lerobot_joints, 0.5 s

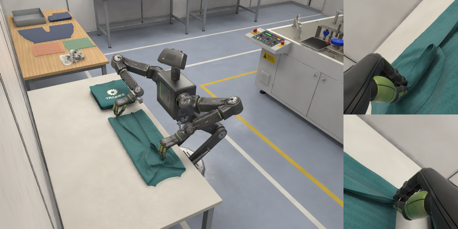R joints 112 34 -121 144 -150 90 -60, 417 -104 38, 40 0 -92, 92 0 40, 0, tips 15 39 124, 21 52 126, 4 50 126, -12 47 122, -28 49 109. L joints 56 129 -74 142 68 -13 25, 310 397 47, 31 1 -95, -93 18 -31, 0, tips 14 -40 125, 22 -50 126, 3 -48 126, -12 -47 122, -28 -49 109. Torso joints 249. Base. Camera 888 1582 1274, -38 -72 -58, -89 46 2
{"right_j1.pos": 112.3, "right_j2.pos": 33.5, "right_j3.pos": -120.6, "right_j4.pos": 143.8, "right_j5.pos": -149.9, "right_j6.pos": 90.3, "right_j7.pos": -60.4, "right_grip.pos": 0, "right_thumb_x.pos": 15.2, "right_thumb_y.pos": 38.8, "right_thumb_z.pos": 124.1, "right_index_x.pos": 21.2, "right_index_y.pos": 51.9, "right_index_z.pos": 125.8, "right_middle_x.pos": 4.4, "right_middle_y.pos": 49.6, "right_middle_z.pos": 126.0, "right_ring_x.pos": -12.4, "right_ring_y.pos": 47.1, "right_ring_z.pos": 121.9, "right_little_x.pos": -28.0, "right_little_y.pos": 49.3, "right_little_z.pos": 109.3, "left_j1.pos": 56.4, "left_j2.pos": 129.4, "left_j3.pos": -74.4, "left_j4.pos": 141.8, "left_j5.pos": 67.9, "left_j6.pos": -13.4, "left_j7.pos": 25.4, "left_grip.pos": 0, "left_thumb_x.pos": 14.0, "left_thumb_y.pos": -39.9, "left_thumb_z.pos": 125.0, "left_index_x.pos": 21.7, "left_index_y.pos": -49.8, "left_index_z.pos": 125.5, "left_middle_x.pos": 3.0, "left_middle_y.pos": -48.2, "left_middle_z.pos": 125.8, "left_ring_x.pos": -12.5, "left_ring_y.pos": -46.8, "left_ring_z.pos": 121.7, "left_little_x.pos": -27.5, "left_little_y.pos": -49.3, "left_little_z.pos": 109.2, "t1.pos": 248.9, "forward.pos": 0.0, "left.pos": 0.0, "turn_left.pos": 0.0}

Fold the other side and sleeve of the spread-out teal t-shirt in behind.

{"right_j1.pos": 111.8, "right_j2.pos": 33.5, "right_j3.pos": -121.0, "right_j4.pos": 143.8, "right_j5.pos": -150.9, "right_j6.pos": 90.2, "right_j7.pos": -60.2, "right_grip.pos": 0, "right_thumb_x.pos": 20.8, "right_thumb_y.pos": 78.5, "right_thumb_z.pos": 100.9, "right_index_x.pos": 18.3, "right_index_y.pos": 28.9, "right_index_z.pos": 113.6, "right_middle_x.pos": 5.1, "right_middle_y.pos": 36.5, "right_middle_z.pos": 118.3, "right_ring_x.pos": -12.4, "right_ring_y.pos": 47.8, "right_ring_z.pos": 121.9, "right_little_x.pos": -27.8, "right_little_y.pos": 49.5, "right_little_z.pos": 109.3, "left_j1.pos": 58.5, "left_j2.pos": 128.5, "left_j3.pos": -77.6, "left_j4.pos": 141.7, "left_j5.pos": 64.4, "left_j6.pos": -13.5, "left_j7.pos": 26.2, "left_grip.pos": 0, "left_thumb_x.pos": 21.1, "left_thumb_y.pos": -82.1, "left_thumb_z.pos": 100.3, "left_index_x.pos": 18.1, "left_index_y.pos": -26.3, "left_index_z.pos": 113.6, "left_middle_x.pos": 5.1, "left_middle_y.pos": -35.6, "left_middle_z.pos": 118.8, "left_ring_x.pos": -12.5, "left_ring_y.pos": -47.5, "left_ring_z.pos": 121.7, "left_little_x.pos": -27.7, "left_little_y.pos": -50.0, "left_little_z.pos": 109.2, "t1.pos": 249.0, "forward.pos": -0.2, "left.pos": 0.0, "turn_left.pos": 0.0}
